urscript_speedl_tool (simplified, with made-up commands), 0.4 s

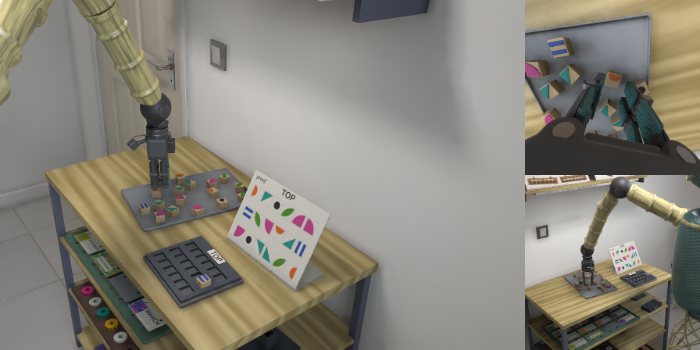R -275 764 1368, 0 100 1, -9 -1 100, 34. Base. Camera 825, 2 47 88, 100 -4 0

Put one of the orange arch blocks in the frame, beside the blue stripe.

speedl(in_tool([-0.002, -0.003, 0.011, 0.00, 0.00, 0.02]), a=5)
rq_move(178)
set_base([0.000, 0.000, 0.000])
